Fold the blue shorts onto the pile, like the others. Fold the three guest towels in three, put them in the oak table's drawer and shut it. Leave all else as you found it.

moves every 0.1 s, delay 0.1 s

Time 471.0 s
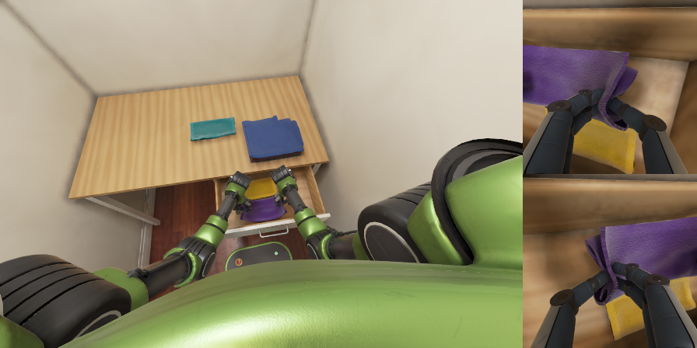C564 R528739324478594475404475490002t500491645i512511646m488509646e551652260 L480739316529594483406525479002t500505644i512486647m488486647e452650254 E488564

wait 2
R500501499 L500501500
R500503500 L500503500500500501500
R500505500 L499505500501500501500
R500508501501499499500 L499508501
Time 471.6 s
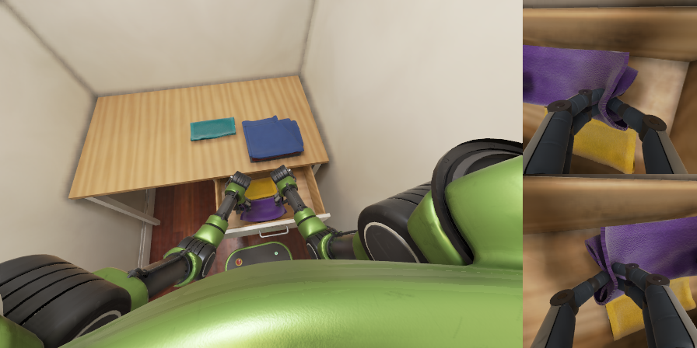C564 R527739324478594475404475490002t500491645i512511646m488509646e551652260 L480739316529594483406525478002t500505644i512486647m488486647e452650254 E488564

R500512501502499499500 L499512501502500502500
R500515501503499499500 L499515501502500502500
R500517501504500499500 L499517501503501502500
R500518500504500498500 L499518500503501502500
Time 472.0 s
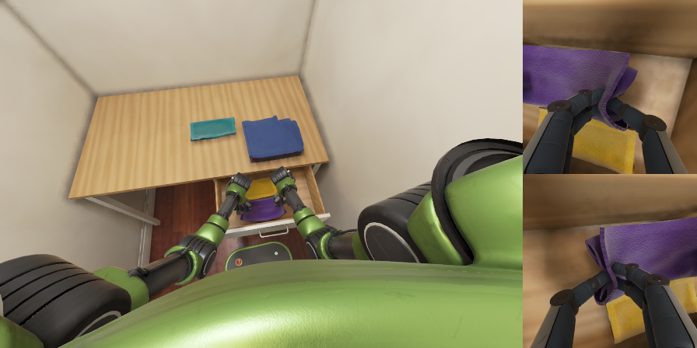C564 R527743324479595476404476489002t500491645i512511646m488509646e551652261 L479743316527595484405524479002t500505644i512486647m488486647e453649256 E488564

R500519499 L499519500
R500519499 L500519499502500502500
R500519498501500499500 L500519498501500502500
R500518497501500499500 L501518497501500502500
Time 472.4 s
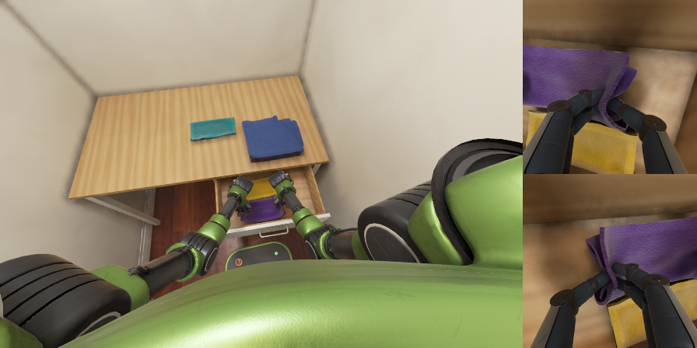C564 R527749324480596479403478488002t500491645i512511646m488509646e550652263 L479749317525596486405522481002t500505644i512486647m488486647e455648258 E488564

R500516497 L501516496
R500513496501499499500 L501513496500500501500
R500510497 L500510497500500501500
R500507497 L500507497
